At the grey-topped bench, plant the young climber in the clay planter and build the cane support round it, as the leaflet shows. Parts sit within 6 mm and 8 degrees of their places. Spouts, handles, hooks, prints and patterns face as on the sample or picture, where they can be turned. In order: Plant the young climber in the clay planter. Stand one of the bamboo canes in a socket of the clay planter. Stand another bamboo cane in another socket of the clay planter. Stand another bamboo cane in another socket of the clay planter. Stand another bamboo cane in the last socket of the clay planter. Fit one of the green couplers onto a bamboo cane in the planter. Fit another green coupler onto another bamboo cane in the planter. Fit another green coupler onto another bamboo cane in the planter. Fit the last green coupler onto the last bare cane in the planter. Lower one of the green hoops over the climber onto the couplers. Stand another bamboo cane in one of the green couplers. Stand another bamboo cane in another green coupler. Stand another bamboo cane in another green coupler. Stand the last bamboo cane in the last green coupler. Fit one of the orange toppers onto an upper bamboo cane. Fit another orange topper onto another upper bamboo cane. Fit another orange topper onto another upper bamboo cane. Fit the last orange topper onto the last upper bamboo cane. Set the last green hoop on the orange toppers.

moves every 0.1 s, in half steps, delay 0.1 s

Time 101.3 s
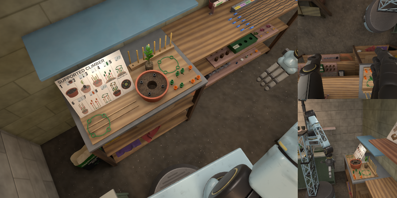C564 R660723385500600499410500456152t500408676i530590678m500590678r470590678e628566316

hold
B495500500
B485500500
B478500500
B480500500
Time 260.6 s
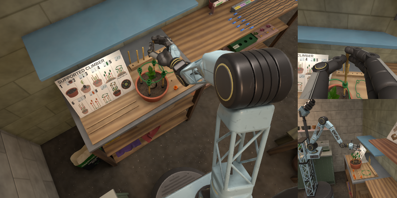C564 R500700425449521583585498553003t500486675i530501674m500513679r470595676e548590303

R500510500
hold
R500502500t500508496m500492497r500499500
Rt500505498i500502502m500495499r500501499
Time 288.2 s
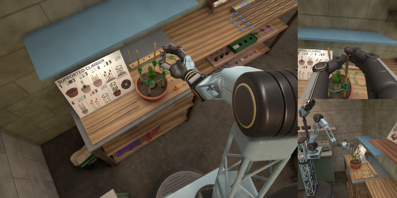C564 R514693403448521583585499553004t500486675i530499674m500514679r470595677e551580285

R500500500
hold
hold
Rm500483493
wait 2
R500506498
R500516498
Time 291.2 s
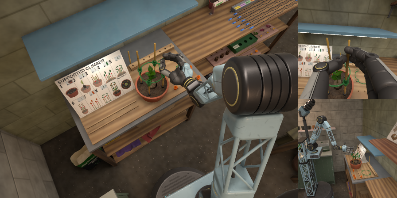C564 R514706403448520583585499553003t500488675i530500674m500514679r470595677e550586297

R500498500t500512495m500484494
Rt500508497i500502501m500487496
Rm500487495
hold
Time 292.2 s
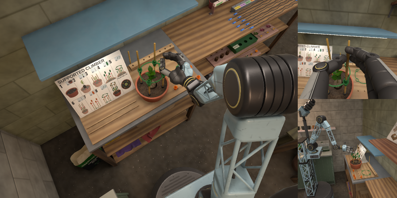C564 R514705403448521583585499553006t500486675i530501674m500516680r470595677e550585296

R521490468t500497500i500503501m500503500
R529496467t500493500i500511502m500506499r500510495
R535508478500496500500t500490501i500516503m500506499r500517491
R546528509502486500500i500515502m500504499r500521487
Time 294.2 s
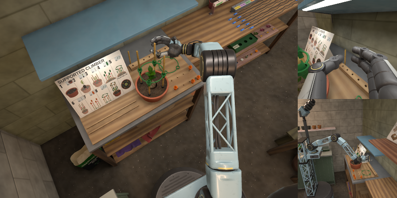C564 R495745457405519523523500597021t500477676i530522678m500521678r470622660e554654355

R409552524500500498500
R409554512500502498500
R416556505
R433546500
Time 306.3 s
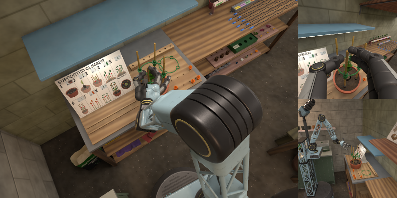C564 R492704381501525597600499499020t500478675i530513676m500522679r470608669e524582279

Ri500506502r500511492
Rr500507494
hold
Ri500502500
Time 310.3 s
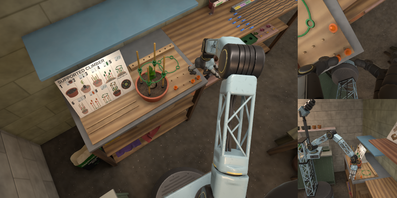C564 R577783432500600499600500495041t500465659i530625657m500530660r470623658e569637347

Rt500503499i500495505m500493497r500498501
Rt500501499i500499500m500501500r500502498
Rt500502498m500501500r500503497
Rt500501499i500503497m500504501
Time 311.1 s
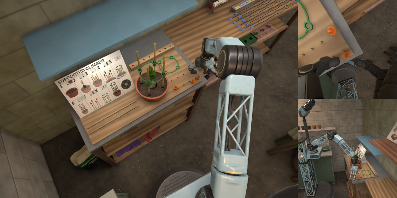C564 R577784433500600500600500495040t500467657i530625656m500530660r470625657e569637347

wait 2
R499516494
R498532490
R499540492
R499536496500500502500
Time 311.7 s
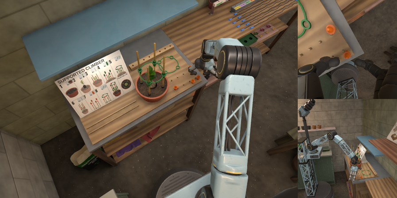C564 R577788432500600500600500495040t500467657i530625656m500530660r470624657e569640348

R500534498
R500530500
hold
R500506498
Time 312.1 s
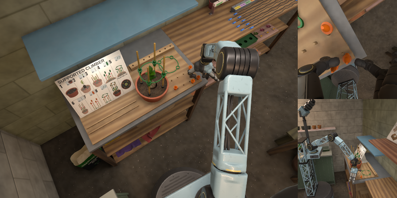C564 R577795432499600500600501495040t500467657i530625656m500530660r470624657e570644350

R500500500
R500500500
Rt500502501m500498500
Rt500505501m500495500
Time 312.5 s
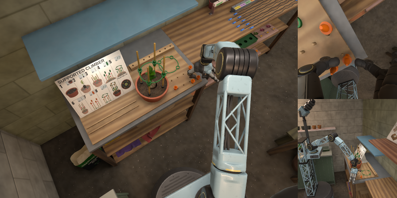C564 R577795432499600500600501495039t500467657i530625656m500530660r470624657e570644350

Rt500505500m500495500
Rt500505500m500495500
Rm500495500
Rt500503500m500495500
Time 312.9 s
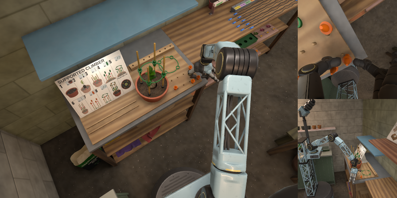C564 R577795432499600500600501495029t500472658i530625656m500525660r470624657e570644350

Rt500503500m500495500
Rt500503500m500495500
Rt500504500m500495500
Rt500502498i500499501m500496498r500499501
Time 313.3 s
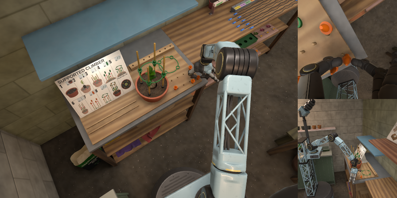C564 R577795432499600500600501495021t500475659i530625656m500520661r470624657e570644350

R500498500i500496504m500496497r500497503
R500482500t500503498i500495504m500494497r500496503
R498460498t500504498i500494505e502474488
R484436498500496500500t500505498i500494505m500494498r500497502e495458479
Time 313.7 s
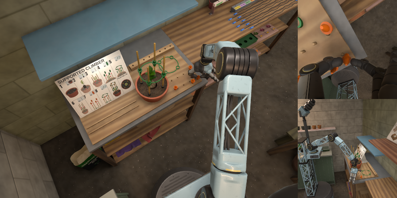C564 R577793432499600500600501495020t500475658i530621660m500518660r470621660e570641349

R469422497500490500500i500495504m500493497r500494504e486448474
R451416495500488498500t500506498i500495504m500492497r500494505e475444471
R438418493500488498500t500506497i500496503m500491496r500495504e469446470
R430418493498488500500t500507497i500496503m500490495r500496503e465448471
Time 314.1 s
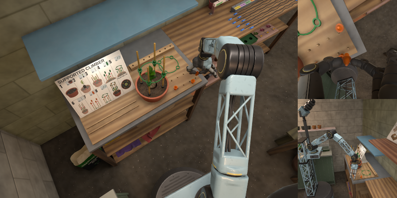C564 R569776431500600501600500501019t500476658i530615665m500519660r470615664e565629342

R430420491498486500500i500497502m500489495r500496503e467452471
R432420490498486500500t500508496i500497502m500488494r500496502
R433420488498486500500
R433418488498486500500t500509496i500497502m500486493r500497502
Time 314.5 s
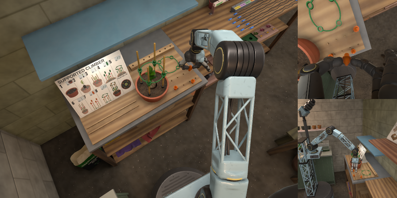C564 R554759429500600500599500511019t500476658i530611668m500519660r470610668e558618335

R435416486500488500500
R437416485500488500500t500510495i500497502m500485492r500497502
R439414485498486500500
R439414485498486500500t500511494i500497502m500484491r500497502
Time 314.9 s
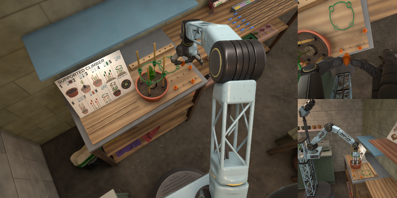C564 R540740426500600500598500521019t500476659i530608670m500518660r470607670e552609327

R439416485500488500500
R438416481500488500500t500512494i500497501m500482491r500497502e489468465
R438416481498486500500
R436420481498486500500t500513493i500497501m500481489r500496502
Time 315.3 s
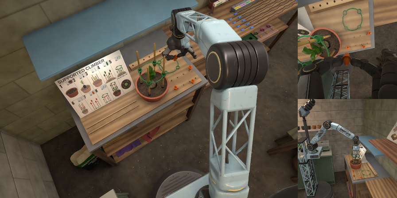C564 R527722422500600500595500530019t500476659i530604672m500518660r470604672e548601319

R432422480498488502500i500496502m500480489
R428424479500488500500i500496502m500479488r500496502
R426428477500488500500
R420436478498488500500t500515492i500497502m500478487r500497501
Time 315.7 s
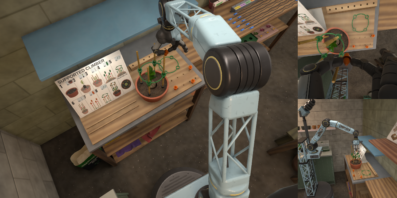C564 R512705418500600500592500540019t500476659i530600673m500518660r470600674e543597312

R416442479498488500500i500497502r500497501
R412450479500490500500t500515491i500496502m500477486r500497501
R410456477500490500500
R416470481500490502500r500498501
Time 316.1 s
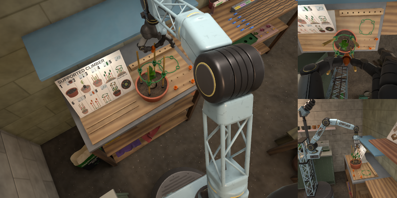C564 R493693413500600500588500547019t500476659i530597675m500518660r470597675e536595309

R431484486500490502500
R458498492498494500500e489508508
R479506495498496500500
R494508499
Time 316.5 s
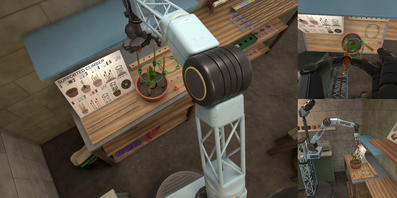C564 R481690410500600500585500552019t500476659i530596676m500518660r470595676e533597310

hold
hold
hold
hold
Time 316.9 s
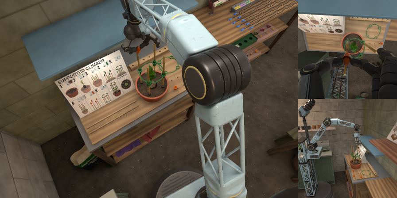C564 R480691410499600499585501553019t500476659i530596676m500518660r470595676e533597310

hold
hold
R497502509498500498500
R492504515493500495500
R489506520491500493500
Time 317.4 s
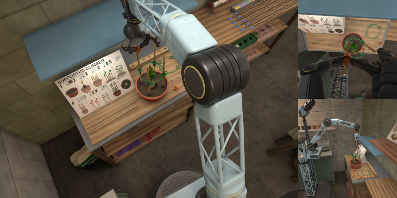C564 R480691412501600497585501553019t500476659i530596676m500518660r470595676e532599313

R491506518491500495500
R494506511495500497500
R497506507498500498500
R498508502
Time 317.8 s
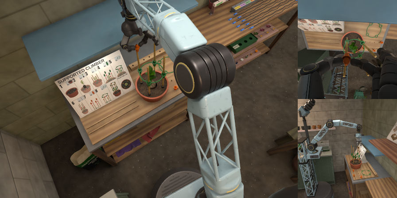C564 R478693415504600493585500552019t500476659i530596676m500518660r470595676e529604318

R500510500
R500510500
R500512498
hold
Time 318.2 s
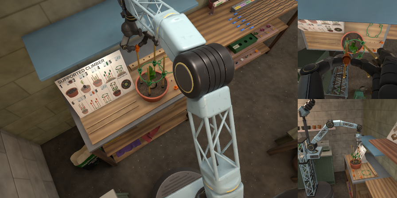C564 R478694415504600493585501552019t500476658i530596676m500519660r470595676e529605319

hold
hold
R500502500
R500494500
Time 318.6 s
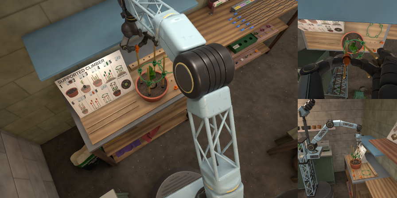C564 R478694415504600493585501552019t500476658i530596676m500518660r470595676e529605318

R503490495
R508486489
R510490484
R508494487
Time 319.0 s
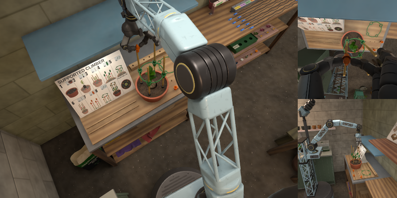C564 R479692413504600493585501552019t500476658i530596676m500518660r470595676e529603317

R505498491
hold
hold
hold
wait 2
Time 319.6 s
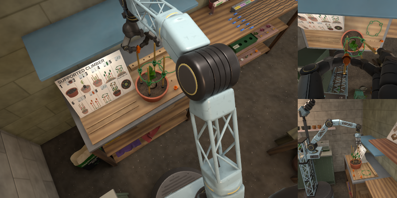C564 R480692412504600493585501552019t500476658i530596676m500518660r470595676e530601315

hold
R496502503500500498500
R493502505502500498500
R491504507
R493504507
R497506507502500498500
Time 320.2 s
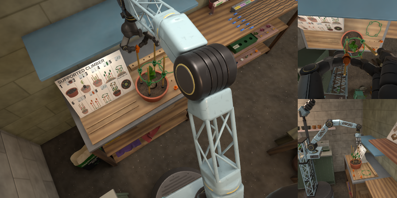C564 R478692413505600494585499552019t500476658i530596676m500518660r470595676e528603317

R497506505
R498506500
R500508500
R502510500
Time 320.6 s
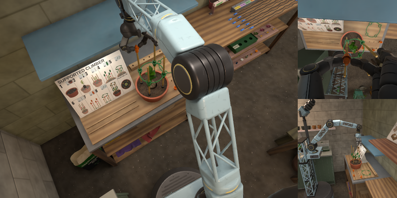C564 R478694414506600494585498552019t500476658i530596676m500518660r470595676e528604317

R500510500
R500508500
R500506500
hold
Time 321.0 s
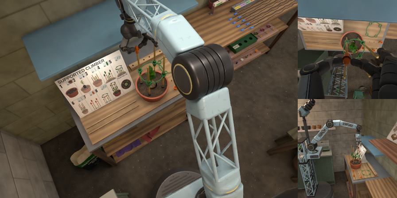C564 R478695414506600494585498552019t500476658i530596676m500518660r470595676e528604317

hold
R500516500
R500526500
R500536500
R500540500
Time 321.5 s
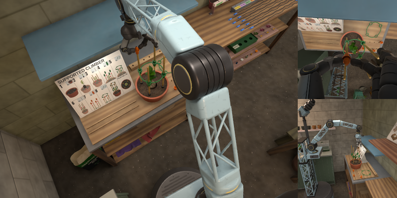C564 R478697414506600494585498552019t500476658i530596676m500518660r470595676e527604318

R502534500
R504522499
R506522499
hold
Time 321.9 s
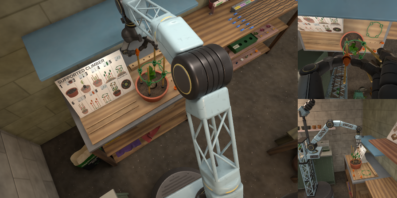C564 R478700413505600495585498552020t500475658i530596676m500519660r470595676e528604318

hold
R500520502
Rt500512495i500499501m500482491
R500514500t500504499i500499500m500493498
R500508500t500499500i500500499m500499500
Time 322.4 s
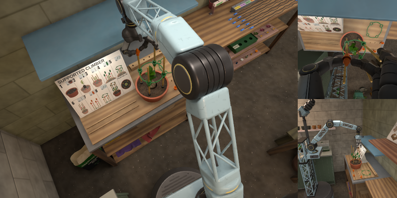C564 R478700414505600495585498552020t500475657i530596676m500519659r470595676e528604318

R502504500i500501500m500501500
R502500500t500499500i500501500
Rt500498500m500502500
R500494500t500496500m500503500
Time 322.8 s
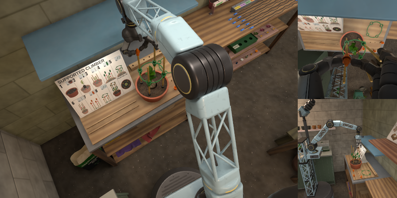C564 R479700413506600494585498552021t500474657i530596676m500519659r470595676e528604318

R500478500t500494500i500512494m500508500r500512494
R500460500t500493501i500519489m500510501r500517491
R504454499t500496501i500518489r500517490e510494497
R510458502i500515489r500516489
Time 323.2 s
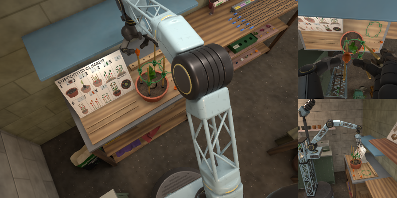C564 R479694413506600494585498552036t500468658i530610668m500528660r470608669e528603317

R535470507i500511491r500513490
R560484507r500509493
R583502512i500504496r500505496
R597518515i500502498
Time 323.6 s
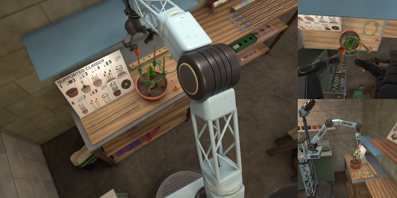C564 R488689415506600494585498552040t500467658i530623658m500530660r470624658e534600315

R598536519
R592550522
R581564524500500500500i500501500
R570576524
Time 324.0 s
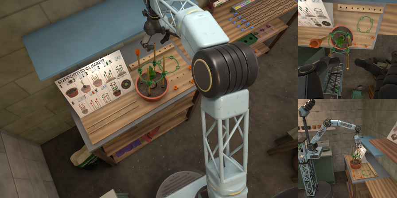C564 R508697419505600494585498553040t500467658i530624657m500530660r470625657e542601317

R560584521e527522530
R556588520
R551592516
R549594515502500502500
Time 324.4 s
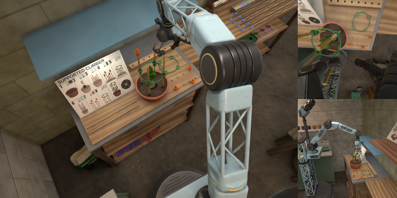C564 R521716424505600494585499553040t500467658i530625657m500530660r470625657e547606324

R548594511505502503500
R552592508505502503500
R553592504505502503500
R555592504505500503500e534526525
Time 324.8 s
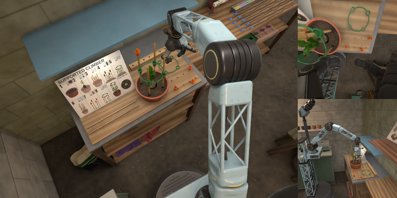C564 R532736426503600495585500552040t500467658i530625657m500530660r470625657e551612330

R557588501505500503500e538526524
R563588500505500503500e536528525
R562586498e536530523
R562586497504498501500
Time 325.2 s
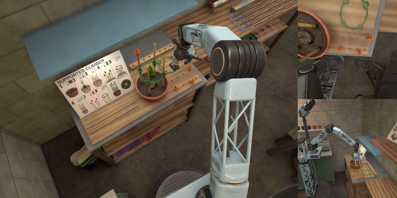C564 R545756426501600498585500552040t500467658i530625657m500530660r470625657e559619336

R566582498
R568580498
R564576496
R558568497
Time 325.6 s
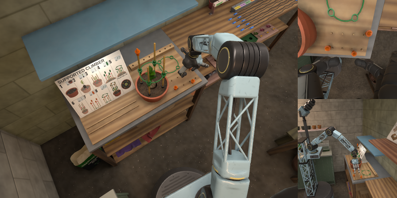C564 R559774425500600499585500553040t500467658i530625657m500530660r470625657e567627341

R542550498
R526530498
R512514498
hold
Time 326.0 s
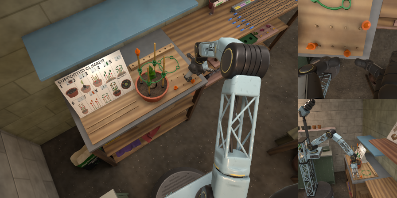C564 R567784425500600499585500553040t500467658i530625657m500530660r470625657e571632344

hold
hold
hold
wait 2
R498516498500500502500
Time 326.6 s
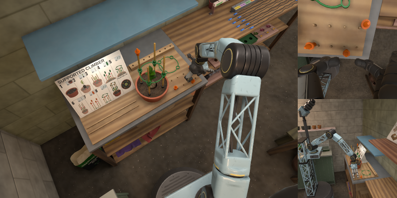C564 R567784425500600500585500553040t500467658i530625657m500530660r470625657e570632344

R497532496
R499540496
R498536500
R498532500e508522511
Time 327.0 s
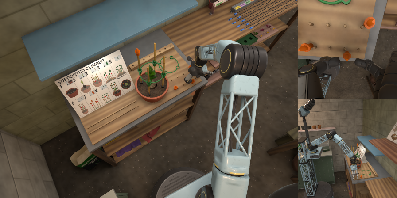C564 R567791424500600500585501553040t500467658i530625657m500530660r470625657e571636346

R500528498e507520509
R502516500
hold
hold
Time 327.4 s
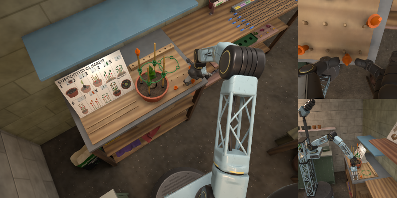C564 R567795424500600500585501553040t500467658i530625657m500530660r470625657e572639347

R500500500
Rt500503500m500498500
Rt500506500m500495500
hold
Rm500495500
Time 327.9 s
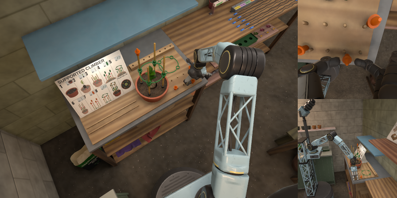C564 R567795424500600500585501553033t500471658i530625657m500527660r470625657e572639347

Rt500503500m500495500
Rm500495500
Rt500503499m500495500
Rt500504499m500495500
